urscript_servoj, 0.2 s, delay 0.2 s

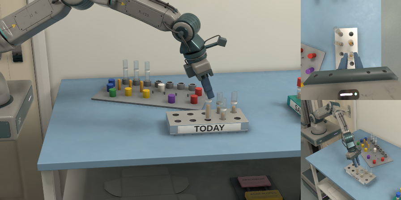R joints 1 54 -26 61 34 52 -34, 778 -143 978, 34 3 -94, 6 -100 -1, 19. Torso joints 532. Base. Camera 501 -1449 1492, 7 92 -38, 100 -8 -1
servoj([0.0143, 0.9400, -0.4453, 1.0670, 0.5979, 0.9134, -0.6000])
rq_move(211)
set_torso([0.532])
set_base([0.000, 0.000, 0.0000])

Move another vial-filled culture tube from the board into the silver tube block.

servoj([0.0205, 0.9687, -0.4266, 1.0872, 0.6080, 0.8645, -0.6166])
rq_move(217)
set_base([0.000, 0.000, -0.0001])
